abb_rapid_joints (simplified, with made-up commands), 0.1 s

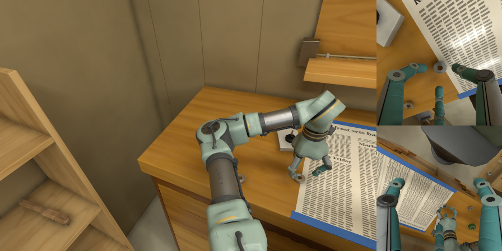R joints 119 8 -68 103 -105 134 145, 313 20 282, 0 0 -100, 0 100 0, 142, tips 0 -82 147, 71 41 147, -71 41 147. L joints 86 36 -73 104 -140 131 -71, 496 176 54, 3 0 -100, 0 -100 0, 58, tips 0 37 146, 32 -18 146, -32 -19 147. Torso joints 448. Camera -45 220 631, 65 44 -62, 48 -87 -12
T_ROB_R: MoveAbsJ [119.3,8.2,-68.1,102.8,-104.5,134.4,145.5], v10, fine, tool0;
T_ROB_R: g_MoveTo 142.1;
T_ROB_R: Set_thumb [0.0,-81.8,146.7];
T_ROB_R: Set_index [70.7,40.8,146.7];
T_ROB_R: Set_middle [-70.7,40.8,146.7];
T_ROB_L: MoveAbsJ [85.7,36.4,-73.4,104.0,-139.6,131.0,-71.1], v10, fine, tool0;
T_ROB_L: g_MoveTo 57.6;
T_ROB_L: Set_thumb [0.0,36.8,146.4];
T_ROB_L: Set_index [31.6,-18.3,146.4];
T_ROB_L: Set_middle [-32.1,-18.6,146.6];
Set_torso [447.6];

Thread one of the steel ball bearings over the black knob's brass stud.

T_ROB_L: MoveAbsJ [84.5,36.5,-73.2,104.3,-139.8,130.3,-70.6], v50, fine, tool0;
T_ROB_L: g_MoveTo 49.4;
T_ROB_L: Set_thumb [0.0,32.8,146.4];
T_ROB_L: Set_index [27.6,-16.3,146.4];
T_ROB_L: Set_middle [-28.1,-15.6,146.6];
